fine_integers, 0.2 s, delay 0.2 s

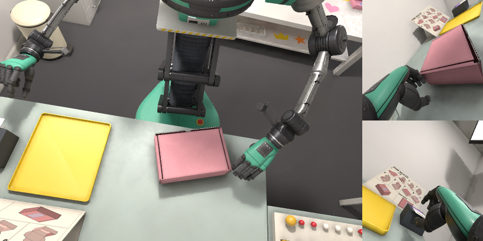R 331 -558 862, 86 -7 -51, 50 -3 86, 24, tips 15 20 124, 15 74 125, 6 43 74, -10 40 66, -21 39 60. L 484 183 808, 19 -19 -96, -68 68 -27, 33, tips 15 -23 124, 21 -71 125, 4 -71 125, -12 -72 122, -28 -74 109. Base. Camera 680 -75 1524, -43 7 -90, -6 99 10
33145,-55826,86202,16336,15193,8665,2414,1522,1973,12424,1520,7428,12531,621,4346,7419,-987,4016,6623,-2148,3946,5968,48371,18319,80787,-11510,27819,-3819,3340,1511,-2284,12425,2080,-7109,12516,399,-7139,12512,-1245,-7205,12172,-2759,-7372,10925,0,0,0

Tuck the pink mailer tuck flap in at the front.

35419,-62033,84203,15677,14469,9213,2461,1518,1964,12424,1504,7444,12532,616,4319,7448,-920,4024,6615,-2107,3967,5985,48477,19189,82177,-11483,28040,-3381,3459,1522,-2234,12431,2084,-7247,12536,403,-7149,12547,-1248,-7277,12168,-2748,-7425,10923,10,-2,0
